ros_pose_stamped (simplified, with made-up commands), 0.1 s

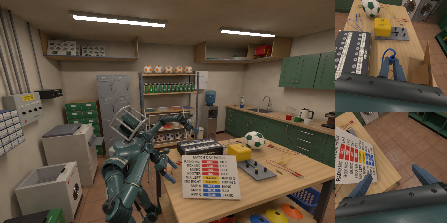R 412 -198 333, 71 8 -70, 10 -100 -1, 110. L 519 355 381, 75 22 -63, 26 -96 -2, 13. Base. Camera 537 -875 862, -22 95 -23, 97 22 -1
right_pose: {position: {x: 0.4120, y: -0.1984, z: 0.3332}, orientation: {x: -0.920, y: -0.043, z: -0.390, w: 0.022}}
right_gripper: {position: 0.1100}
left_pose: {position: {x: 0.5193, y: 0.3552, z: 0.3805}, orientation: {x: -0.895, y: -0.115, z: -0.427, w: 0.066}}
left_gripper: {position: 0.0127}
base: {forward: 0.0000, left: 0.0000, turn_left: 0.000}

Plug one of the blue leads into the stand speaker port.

right_pose: {position: {x: 0.4119, y: -0.1985, z: 0.3331}, orientation: {x: -0.920, y: -0.043, z: -0.390, w: 0.022}}
left_pose: {position: {x: 0.5148, y: 0.3628, z: 0.3463}, orientation: {x: -0.897, y: -0.129, z: -0.418, w: 0.069}}
left_gripper: {position: 0.0000}
base: {forward: -0.0001, left: -0.0002, turn_left: 0.000}
